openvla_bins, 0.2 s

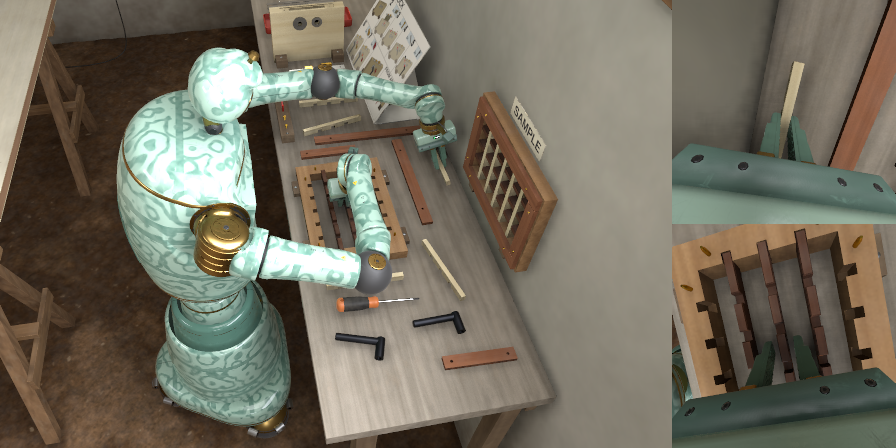R 29 -63 1583, -8 32 94, 98 -14 13, 26. L 302 -176 1672, 26 73 63, -95 29 6, 11. Base. Camera 1196, 1 -64 -76

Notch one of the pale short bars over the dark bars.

128 127 126 128 128 128 78 125 111 104 126 121 121 0 128 128 128
